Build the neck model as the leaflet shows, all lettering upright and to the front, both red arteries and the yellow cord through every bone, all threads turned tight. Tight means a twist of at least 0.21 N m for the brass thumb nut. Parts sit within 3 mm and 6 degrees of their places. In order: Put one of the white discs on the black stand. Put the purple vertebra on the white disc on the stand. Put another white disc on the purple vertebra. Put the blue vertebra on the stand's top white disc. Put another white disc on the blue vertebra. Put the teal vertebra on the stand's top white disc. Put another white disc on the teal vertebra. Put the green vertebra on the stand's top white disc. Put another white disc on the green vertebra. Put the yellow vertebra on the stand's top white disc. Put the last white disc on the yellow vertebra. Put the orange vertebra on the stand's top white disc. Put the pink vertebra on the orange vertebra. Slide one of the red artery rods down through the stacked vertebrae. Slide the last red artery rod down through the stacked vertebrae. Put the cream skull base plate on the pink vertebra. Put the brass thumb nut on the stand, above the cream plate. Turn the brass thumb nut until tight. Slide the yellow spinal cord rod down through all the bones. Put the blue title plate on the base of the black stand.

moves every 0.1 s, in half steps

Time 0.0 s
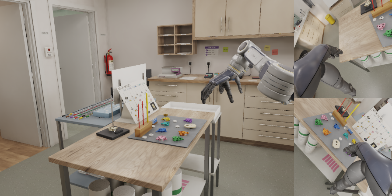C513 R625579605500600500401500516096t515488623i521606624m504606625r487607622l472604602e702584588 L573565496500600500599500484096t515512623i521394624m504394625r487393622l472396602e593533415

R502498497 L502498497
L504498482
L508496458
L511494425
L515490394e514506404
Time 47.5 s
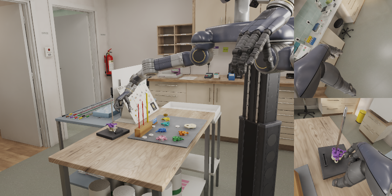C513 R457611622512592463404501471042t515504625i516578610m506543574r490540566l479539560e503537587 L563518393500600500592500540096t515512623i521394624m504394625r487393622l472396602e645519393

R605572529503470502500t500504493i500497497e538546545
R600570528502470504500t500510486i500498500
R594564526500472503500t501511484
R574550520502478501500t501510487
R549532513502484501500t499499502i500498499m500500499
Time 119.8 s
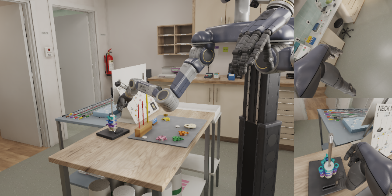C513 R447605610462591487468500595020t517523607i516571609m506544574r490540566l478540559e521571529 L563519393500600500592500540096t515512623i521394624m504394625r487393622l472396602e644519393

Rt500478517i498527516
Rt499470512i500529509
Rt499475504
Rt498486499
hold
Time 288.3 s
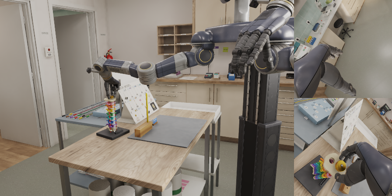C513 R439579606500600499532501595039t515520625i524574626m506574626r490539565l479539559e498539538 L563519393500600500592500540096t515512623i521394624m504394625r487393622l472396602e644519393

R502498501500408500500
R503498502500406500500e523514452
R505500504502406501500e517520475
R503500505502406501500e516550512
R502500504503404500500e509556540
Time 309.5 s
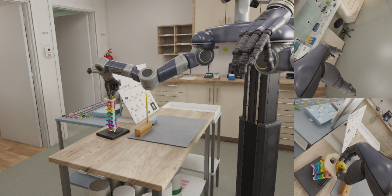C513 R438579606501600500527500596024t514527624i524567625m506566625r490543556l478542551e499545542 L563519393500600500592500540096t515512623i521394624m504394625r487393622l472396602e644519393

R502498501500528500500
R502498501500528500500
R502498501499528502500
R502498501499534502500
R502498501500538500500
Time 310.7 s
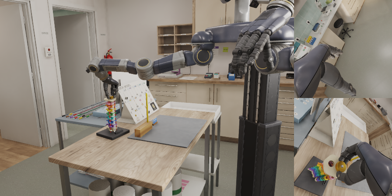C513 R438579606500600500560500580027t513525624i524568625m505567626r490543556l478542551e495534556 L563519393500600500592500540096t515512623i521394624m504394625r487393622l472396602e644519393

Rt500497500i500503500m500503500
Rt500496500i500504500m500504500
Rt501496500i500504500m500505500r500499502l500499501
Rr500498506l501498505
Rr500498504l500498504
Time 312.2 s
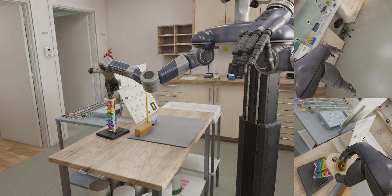C513 R438579606500600499504501600038t515520624i524573625m507573625r490540566l478539559e501547538 L563519393500600500592500540096t515512623i521394624m504394625r487393622l472396602e644519393

R505498504500400500500
R503500505502400501500
R502500504502402501500
R503500502500404500500e494498513
R503500502500402500500
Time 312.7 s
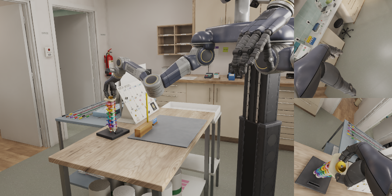C513 R438579606500600500417500556038t515520624i524573625m507573625r490540566l478539559e505553535 L563519393500600500592500540096t515512623i521394624m504394625r487393622l472396602e644519393

R503500502500400500500
R503500502498398499500
R502500501498396499500e474472584
R502500501497396500500
R502498501497398500500
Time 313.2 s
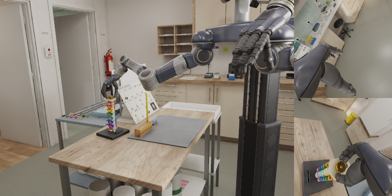C513 R438579606500600501407500463038t515520624i524573625m507573625r490540566l478539559e499548554 L563519393500600500592500540096t515512623i521394624m504394625r487393622l472396602e644519393

R503498502498400499500
R504498501498406499500
R504500501497416500500
R504500501497436500500
R507498501500458500500
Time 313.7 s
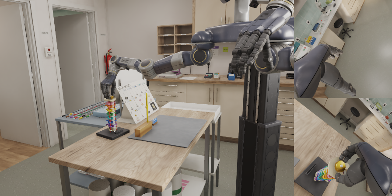C513 R438579607500600500458500409038t515520624i524573625m507573625r490540566l478539559e500537579 L563519393500600500592500540096t515512623i521394624m504394625r487393622l472396602e644519393

R506496499500480500500
R504498498500494500500
R503498500
hold
hold
Rt500504500i500496500m500495500
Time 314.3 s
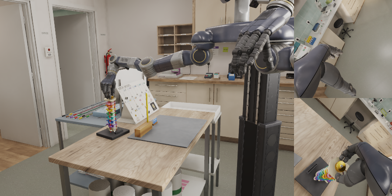C513 R438579607500600500463500407038t515520624i524573625m507573625r490540566l478539559e500534583 L563519393500600500592500540096t515512623i521394624m504394625r487393622l472396602e644519393

hold
Ri500496500m500495500
Rt500503500i500495500m500495500
Rt500503500m500495500
Rt500503500i500495500m500499500
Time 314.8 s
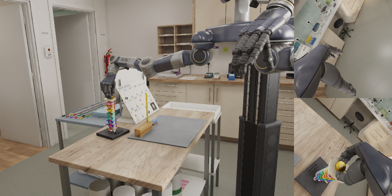C513 R438579606500600500463500407027t515525624i524567626m507567626r490540566l478539559e500534582 L563519393500600500592500540096t515512623i521394624m504394625r487393622l472396602e644519393

Rt500501500i500499500m500498499
Rt501508498i499496499m499495498r500500499l501500499
Rt501515496i499493498m499492497r500500497l501500497
Rt501515496
R503498500500506500500t501515496i499491497m500491497r500500497
R502498501500526500500r500500497l501500498e492516465
R502498501500548500500l501501498
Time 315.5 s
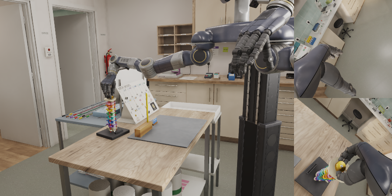C513 R438579607500600500455500411024t515527624i524566625m506565625r490540562l479539556e499536579 L563519393500600500592500540096t515512623i521394624m504394625r487393622l472396602e644519393

R503498500500570500500r500500497l500500498
R503498500500582500500t502517496i498491498m500491497r500500497l500500498
R503500500500592500500l500500498e503542406
R503500500500600500500r500501498l500501498
R503500500501604498500t502518495e515532400
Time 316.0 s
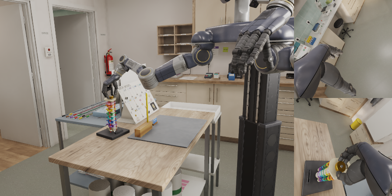C513 R438579606500600499404500471024t514526624i524565625m507565625r490540558l479540553e499548555 L563518393500600500592500540096t515512623i521394624m504394625r487393622l472396602e644519393

R503500500501602498500
R503500500502590501500t503517495r499501499l500501499
R502498501502574501500
R502498501501562498500e512502459
R502500501501556498500t505517495m499490496r500501499
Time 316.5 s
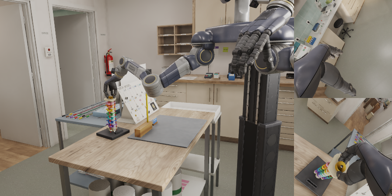C513 R438579606500600500412500548024t513527624i524566625m507566626r490541557l478541551e504553537 L563519393500600500592500540096t515512623i521394624m504394625r487393622l472396602e644519393

R502498501500556500500
R502498501500556500500
R502498501500554500500
R502498501500554500500
R502498501500556500500
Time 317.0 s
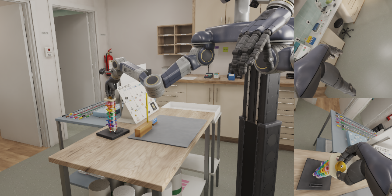C513 R438579606500600500447500585024t513527624i524566625m506565625r490542556l478541551e506553533 L563519393500600500592500540096t515512623i521394624m504394625r487393622l472396602e644519393

R502498501500556500500
R502498501500556500500
R502498501500556500500
R503500500500556500500t508517495i498491497r500501499e480470520
R503500500498554499500
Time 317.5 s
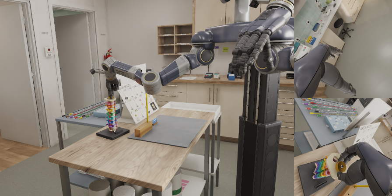C513 R438579606500600501497499600023t511527624i524565625m506566626r490542556l478541551e502548536 L563519393500600500592500540096t515512623i521394624m504394625r487393622l472396602e644519393

R504498501498542499500
R504498501500526500500
R504498501499518502500t510518495
R503498500499514502500
R500498500500514500500
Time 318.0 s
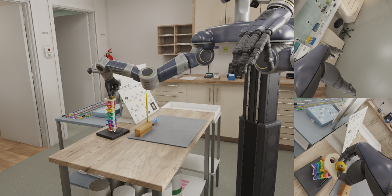C513 R439579606500600500522500598023t512527624i524565625m506564625r490543556l478541551e500544541 L563519393500600500592500540096t515512623i521394624m504394625r487393622l472396602e644519393

R497498500500514500500
hold
R499498502t511518495i498490497m500492497
R502500501500500500500
hold
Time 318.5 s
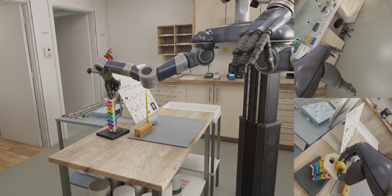C513 R439579606501600501528499596023t512527624i524566625m506564625r490543556l478541551e499543542 L563519393500600500592500540096t515512623i521394624m504394625r487393622l472396602e644519393

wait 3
Rt510516496i498491497m500494498
Rt504507499i499496499m500498499
Rt500499500i500501500m500501500
Rt500498500i500502500m500502500
Rt501497500i500503500m500503500
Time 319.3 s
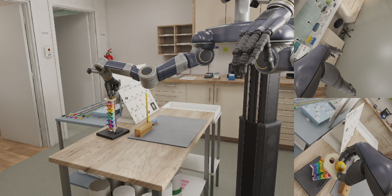C513 R439579606501600501528499596027t512524624i524568625m506566625r490543556l478541551e499543542 L563519393500600500592500540096t515512623i521394624m504394625r487393622l472396602e644519393

Rt501496500i500504500m500504500
Rt502495500i500505500m500507500r500499504l500500502
Rt502497500m500506500l500499503
Rr500498507l501498506
hold
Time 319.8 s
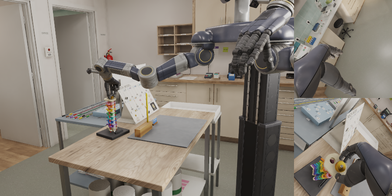C513 R439579606501600500528499596038t514520624i524573625m506573625r490541560l478540554e499543542 L563519393500600500592500540096t515512623i521394624m504394625r487393622l472396602e644519393

Rr500500503l500500503
Rr500500502l500500502
R502498501500498500500t501500501r500500502l500500502
R502498501499482502500
R499500502499462502500r500500502
R499500502499436502500r500499501
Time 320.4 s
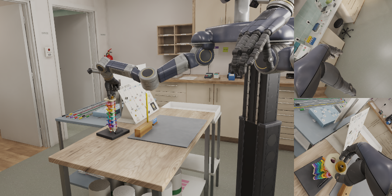C513 R438580606500600500514500599038t515520625i524573625m506574625r490541565l479539559e500546539 L563519393500600500592500540096t515512623i521394624m504394625r487393622l472396602e644519393

R500498500499412502500
R504498501500402500500
R503498502500400500500e518534496
R502500504500414500500
R502500504502436501500
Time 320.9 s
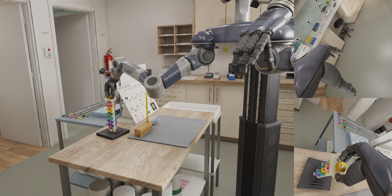C513 R438579606500600499435501576038t515520625i524573625m506574625r490540566l479539559e506555535 L563519393500600500592500540096t515512623i521394624m504394625r487393622l472396602e644519393

R502500501502462501500
hold
hold
R503500502498500499500
hold
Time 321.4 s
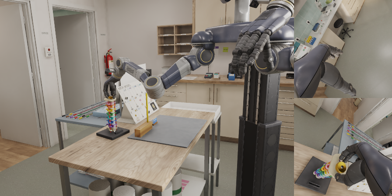C513 R438579606500600500423500563038t515520625i524573625m506574625r490540566l479539559e506555536 L563519393500600500592500540096t515512623i521394624m504394625r487393622l472396602e644519392

Rt500502500m500499500
R502498501t500506500i500495500m500495500
hold
Rt500506500i500495500m500495500
Rt500500499i500495500m500495500
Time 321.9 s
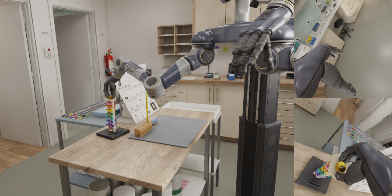C513 R438579606501600500423501563029t515524625i524568625m506569625r490540566l479539559e505555536 L563519393500600500592500540096t515512623i521394624m504394625r487393622l472396602e644519393

Ri500495500m500495500
Ri500495500m501500500
Rt500507499i499498499m500498499
Rt501517496i499495498m500494497r500501498l500500498
Rt502520495i499494498m499492497r500500497
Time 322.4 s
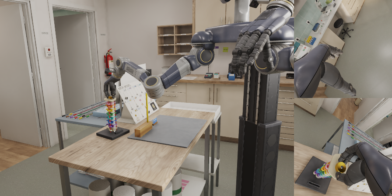C513 R438579606501600500423501563026t515525624i524565625m506566625r490540565l479539559e505555536 L563519393500600500592500540096t515512623i521394624m504394625r487393622l472396602e644519393

Rr500500497l501500497
R503500502500510500500t501517496i499493498r500500497
R503500502500524500500r500500497l501501498
R503500502500534500500r500500497l500501498
R503500502500538500500t503519495i498492498m500490497r500500497l500500498
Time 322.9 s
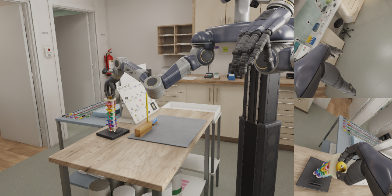C513 R438579606500600500433501575024t513526624i524565625m506566625r490540561l479540555e506555535 L563519393500600500592500540096t515512623i521394624m504394625r487393622l472396602e644519393

R503500502500540500500t504521494i498491497m500489496l500500498
R503500502500542500500t506523493i498489497m500488495r500501497l500501498
R503500502500542500500t507522493l500501498
R503500502500542500500t509522494l500501498
R505498504500540500500t511522493m499487495r499501499
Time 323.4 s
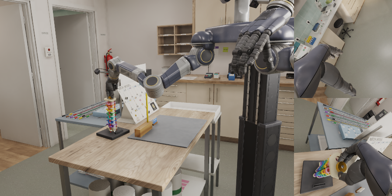C513 R438580606500600500466500594022t509528623i525563625m506567625r490541557l478541552e505554535 L563519393500600500592500540096t515512623i521394624m504394625r487393622l472396602e644519393

R505498504500538500500e491482505
R505498504500528500500
Rt513523493r500502499
hold
Rt514523493i497490497
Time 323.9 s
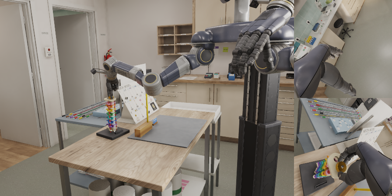C513 R438579606500600500484500599023t509527624i525563625m506567625r490543556l478541551e504551536 L563519393500600500592500540096t515512623i521394624m504394625r487393622l472396602e644519393

Rt513522493m500488495
Rt507511498i498495499m500494498
Rt499500500i500500499m499500500
Rt499499500i500502500m499502500
R504500501t500498500i500503500m500503500
Rt500497500i500503500m500504500
Rt502494500i500507500m500505500r500499502l500499501
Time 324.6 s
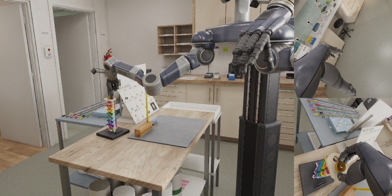C513 R438579606500600500485500599029t509524624i525567625m506570625r490543556l478541551e504551536 L563519393500600500592500540096t515512623i521394624m504394625r487393622l472396602e644519393

Rt504495500i499506500m500503500r500498506l500499503
Rt504497500r500499504l501497504
Rt503500500i499501500r500497504l501499505
Rt502501500r500498504
Ri499500500l500500503
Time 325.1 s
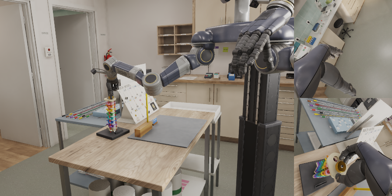C513 R438579606500600500485500599038t514520624i524573625m506573625r490540562l479539556e504551536 L563519393500600500592500540096t515512623i521394624m504394625r487393622l472396602e644519393

hold
R502488501r500500502l500500502
R502474501
R502466501r500501501
R503466502r500501501
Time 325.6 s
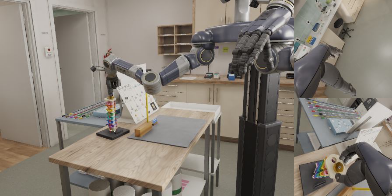C513 R438575606500600500485500599037t514521624i524573625m506573625r490540565l478539559e503549536 L563519393500600500592500540096t515512623i521394624m504394625r487393622l472396602e644519393

R503476502
hold
R502498501
hold
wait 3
R500500503
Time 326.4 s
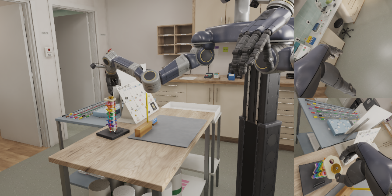C513 R438572606500600500485500599037t514521624i524573625m506573625r490540566l478539559e502548536 L563519393500600500592500540096t515512623i521394624m504394625r487393622l472396602e644519393

hold
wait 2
Rt501498501i500502501
Rt500491502i498511502m500488493
R503500502t500480501i496522501m499478477
Rt500473499i493527498m500473459
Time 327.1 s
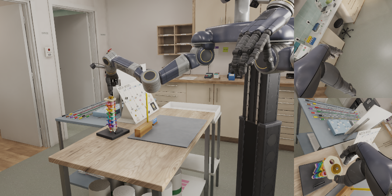C513 R438572606500600500485500599043t515515625i523580627m506566621r490540566l478539559e502548536 L563519393500600500592500540096t515512623i521394624m504394625r487393622l472396602e644519393

Rt500476497m501485461
Rt501486497i496511497m501494474
Rm500498492
Ri499502499m500499495
Rt500499500
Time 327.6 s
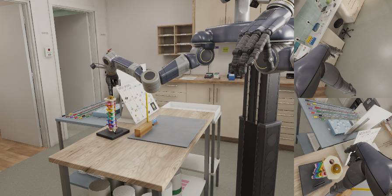C513 R438572606500600500485500599071t515488623i516605624m506543577r490540566l478539559e502548536 L563519393500600500592500540096t515512623i521394624m504394625r487393622l472396602e644519393

hold
hold
hold
hold
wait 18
R525498504499506504500t500503501i500492502
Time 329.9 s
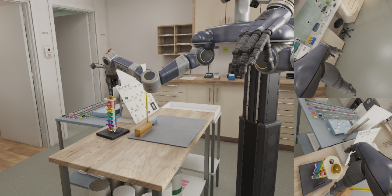C513 R438572606500600500485500599072t515488623i515605623m506544574r490540566l478539559e502548536 L563519393500600500592500540096t515512623i521394624m504394625r487393622l472396602e644519393

R552498508499514512500t500511502i500482502
R583500512498522519500t500511501i500483501e530534462
R607500516499528524500t500512500i500488500e539542457
R622498517501532528500t500510500i500488500e548550462
R624498517503534528500t500511500i500487500e552550467
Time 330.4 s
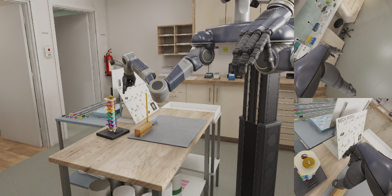C513 R464572610478597502510500600043t515504625i515582625m506544574r490540566l479539559e511558527 L563518393500600500592500540096t515512623i521394624m504394625r487393622l472396602e644519393

R626500518503534528500t500513500i500488500e554548471
R624502517505534527500t500511500i500488500e557548476
R619502517507534526500t500510500i500490500e560546481
R610502515509530525500t500509500i500495500e560544486
R585500511506524518500t500510500i500496500e549532490
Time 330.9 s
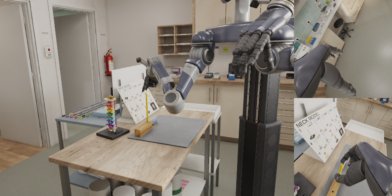C513 R495572614456588518539500592020t515521625i516567626m506544574r490540566l479539559e528571521 L563519393500600500592500540096t515512623i521394624m504394625r487393622l472396602e644519392

R555500508504516511500t500504500i499499500e532520495
R526502505502508504500t500505499i500491498r500500499
Rt500503500i500499500r499500500
Rt500506499i500495499r500500499
R500500503t501514496i502489496m500500497r500500498l500500498
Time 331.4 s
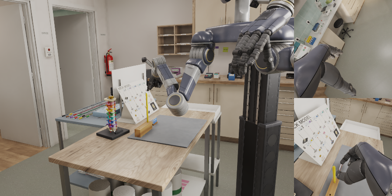C513 R500572615455586522544500590009t515529624i516561625m506544574r490540565l478539559e532574520 L563519393500600500592500540096t515512623i521394624m504394625r487393622l472396602e644519392

Rt500502500i500502500m500500501r500500501l501500500
Rm500500501r500500501
R497506508t499494502i498509503l500500501
R487514513l500500501
R480524515
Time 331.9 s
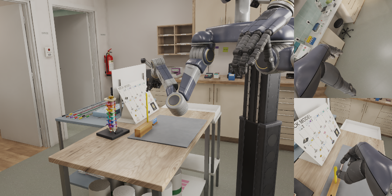C513 R498574617455587522544500590010t515529624i515565626m506544574r490540566l479539559e532574521 L563519393500600500592500540096t515512623i521394624m504394625r487393622l472396602e644519392

R479532517
R483534515
R493532509
R499520504
R502508501
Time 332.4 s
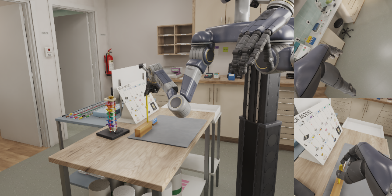C513 R495581619455587522544500590010t515529624i515565626m506544574r490540566l479539560e535577522 L563519393500600500592500540096t515512623i521394624m504394625r487393622l472396602e644519392

hold
hold
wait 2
Rt500504500i501494500
R503500502t500505500
Ri501493500
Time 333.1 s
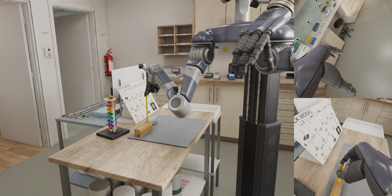C513 R495581619455587522544500590005t515532624i516561626m506544574r490540566l479539560e535577522 L563519393500600500592500540096t515512623i521394624m504394625r487393622l472396602e644519392

Rt500504500i501493500
R502500501t500504500i500494500
Rt500500499i500496499
Rt501505498i501494497m500500499r500500499l500500499
Rt501508498i502492497m500500497r500500497l500500497
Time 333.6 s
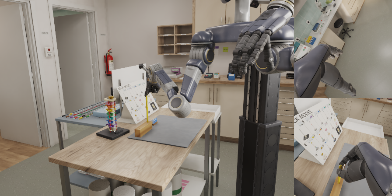C513 R495581618455587522544500590002t515533624i516556626m506544574r490540566l479539560e535577522 L563519393500600500592500540096t515512623i521394624m504394625r487393622l472396602e644519392

Rt501509498i501494498l501500497
Rm500500497r500500497
Rt500507498i501493497m500500497r500500497l501501498
Ri501492497m500500497l500500498
Rm500500497r500500497l500500498
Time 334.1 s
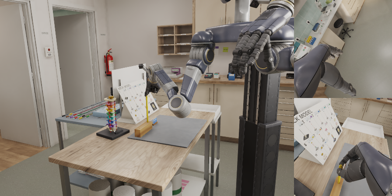C513 R495581618455587522544500590000t515534624i516556625m506544569r490540561l479540555e535577522 L563519393500600500592500540096t515512623i521394624m504394625r487393622l472396602e644519392

Rm500500497r500500497l500500498
hold
R502498501i501493498m500500497r500501498l500501498
R502486501
R502468504
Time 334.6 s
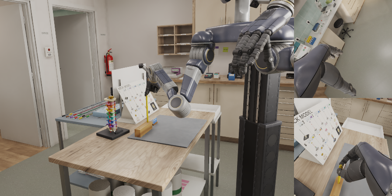C513 R495580618455587522544500590001t515534624i516556626m506544565r490541558l479541553e534577522 L563519393500600500592500540096t515512623i521394624m504394625r487393622l472396602e644519392

R502450504r500502499
R500436503
R496424502
R488420503
R468424508
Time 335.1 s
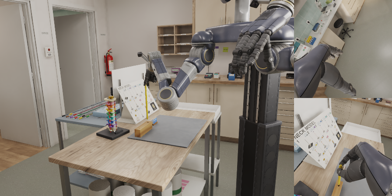C513 R493562618455587522544500590001t515534624i516556626m506544565r490542557l478541552e520566523 L563519393500600500592500540096t515512623i521394624m504394625r487393622l472396602e644519392

R447430512
R438434515
R435434515e454438517
R436434513e459436516
R437434512
